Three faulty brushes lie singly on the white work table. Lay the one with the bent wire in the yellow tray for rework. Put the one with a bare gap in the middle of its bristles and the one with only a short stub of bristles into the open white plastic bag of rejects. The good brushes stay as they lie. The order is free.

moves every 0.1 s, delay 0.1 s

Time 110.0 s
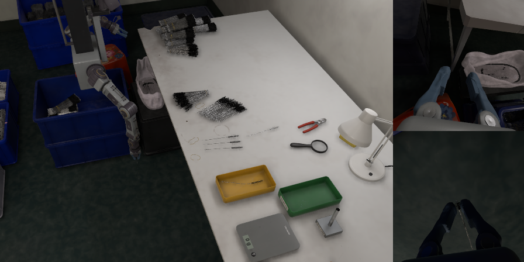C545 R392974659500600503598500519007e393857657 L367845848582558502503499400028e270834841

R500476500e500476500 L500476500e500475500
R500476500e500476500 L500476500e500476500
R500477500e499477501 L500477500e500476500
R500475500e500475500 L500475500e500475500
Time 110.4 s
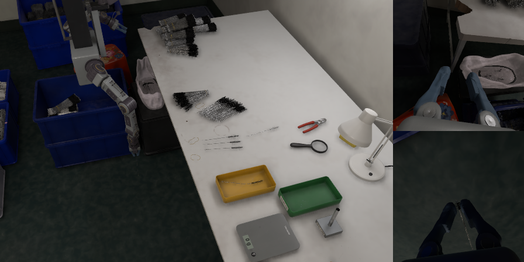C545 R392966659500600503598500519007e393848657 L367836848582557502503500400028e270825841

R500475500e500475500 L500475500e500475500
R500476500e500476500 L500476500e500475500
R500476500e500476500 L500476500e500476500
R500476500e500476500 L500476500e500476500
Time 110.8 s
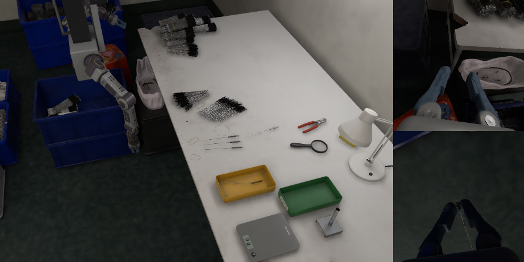C545 R392957659500600503598500519007e393840657 L367827848582557502503500400028e270816841

R500476500e500476500 L500476500e500476500
R500478500e499478501 L500477500e500476500
R500481500e498481503 L500481500e498477498
R500487500e497487504 L500487500e498483497
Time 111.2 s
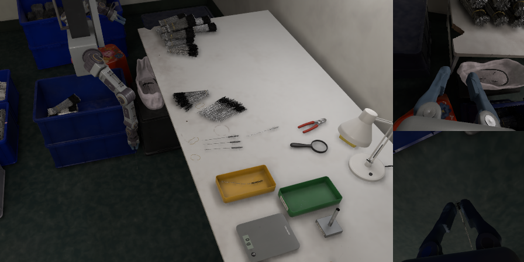C545 R392948659500600503598500519007e393831657 L367819848582557502503500400028e269808841

hold
hold
hold
R504487502501499498500
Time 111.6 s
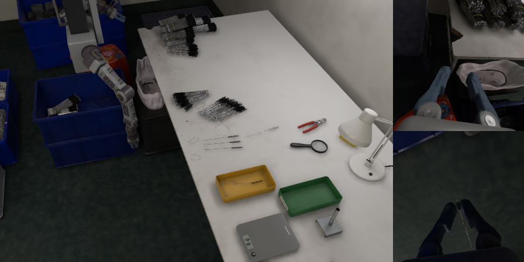C545 R392946659499600503598500519007e392830658 L367817848582557502503500400028e269806841

R508474504502499497500
R513462505504498495500
R515456506505498495500
R515452507505498494500
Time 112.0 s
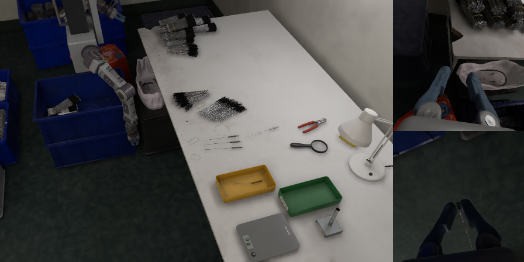C545 R395937660504600506598495521007e395819652 L367817848582557502503500400028e269806841

R515451508505497494500 L500500500
R515452509505497494500
R514455508505498494500
R512460507505498495500
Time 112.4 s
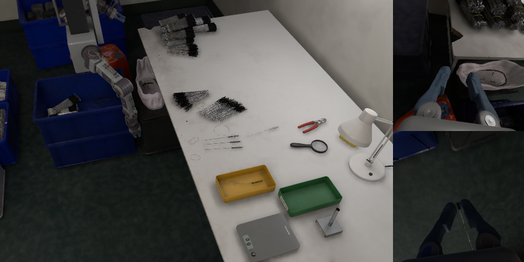C545 R401919662511599512596486524007e393803642 L367817848582557502503499400028e269806841

R511465506504498496500e478475476
R510469506503498496500
R509472506503499496500
R508473505503499497500
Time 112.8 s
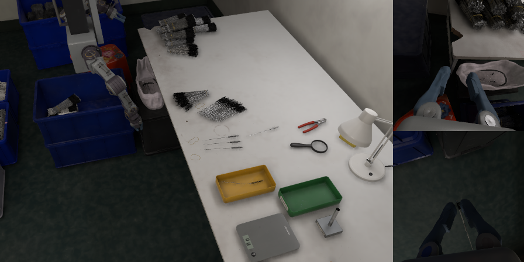C545 R405907664517597517595480525007e384796635 L367817848582557502503499400028e269806841

R508474505503498497500e478488486 Le500500500
R508473506503498497500e489483493 Le500501500
R508472506503498497500e499475501
R510470505503498496500
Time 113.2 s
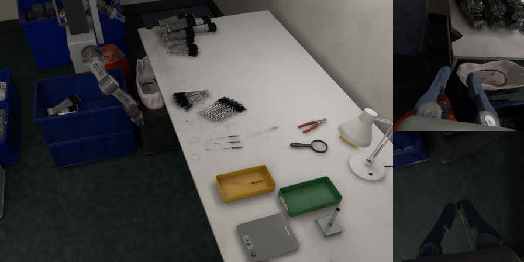C545 R408897666520596521593475526007e379790631 L367817848582557502503499400028e269806841

R510468504503499496500
R512461506504499495500
R514454509505498494500e505452518
R515449518505497493500e507447526
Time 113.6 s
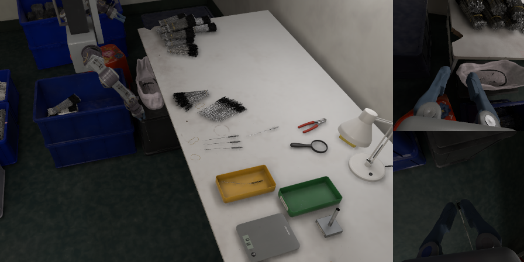C545 R412885668525593525591468526007e381776636 L367817848582557502503499400028e269806841

R514448528505497493500e506450530
R510456541505498494500e505462527
R505466550504499495500
R499480554
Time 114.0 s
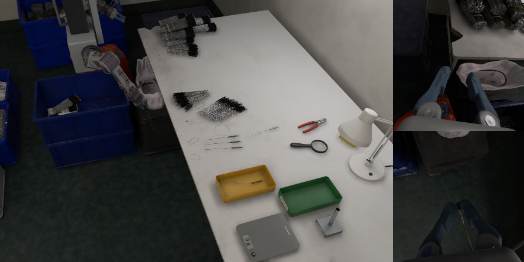C545 R416868679532590531587459527007e384761645 L367817848582557503503500400028e269806841

R495490552502500498500
R494498549502500498500
R494501547
R493502546501501498500
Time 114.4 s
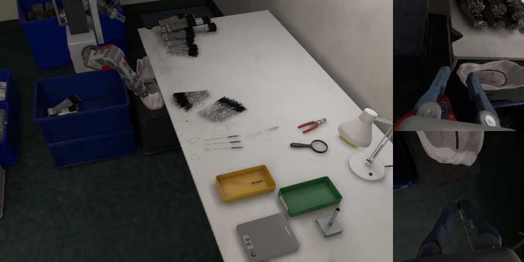C545 R415864697535588533586456526007e392761653 L367817848582557503503500400028e269806841

R493502546501501498500
R493502546502500498500
R493502546502500498500
R493502545502500498500
